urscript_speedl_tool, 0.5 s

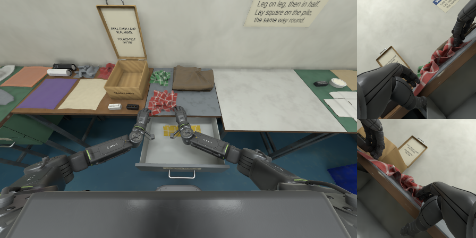R -11 617 444, -16 74 65, -18 -67 72, 70, tips 13 -3 105, 18 81 106, 3 80 105, -10 81 102, -23 82 89. L -181 605 434, 8 71 70, -9 70 -70, 31, tips 13 -17 105, 18 -61 106, 3 -61 105, -11 -61 102, -23 -63 92. Base. Head 0 56. Camera 1389, 0 83 56, 100 0 0

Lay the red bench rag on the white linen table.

speedl(in_tool([-0.002, -0.010, 0.006, 0.00, 0.01, 0.01]), a=5) # right
rq_move(33) # right
set_thumb([0.000, 0.000, 0.000]) # right
set_index([0.000, 0.000, 0.000]) # right
set_middle([0.000, 0.000, 0.000]) # right
set_ring([0.000, 0.000, 0.000]) # right
set_little([0.000, 0.000, 0.000]) # right
speedl(in_tool([0.001, 0.008, 0.007, 0.01, 0.01, 0.01]), a=5) # left
rq_move(156) # left
set_thumb([0.000, 0.000, 0.000]) # left
set_index([0.000, 0.000, 0.000]) # left
set_middle([0.000, 0.000, 0.000]) # left
set_ring([0.000, 0.000, 0.000]) # left
set_little([0.000, 0.000, 0.000]) # left
set_base([0.000, 0.000, 0.000])
set_head([0.00, 0.00])
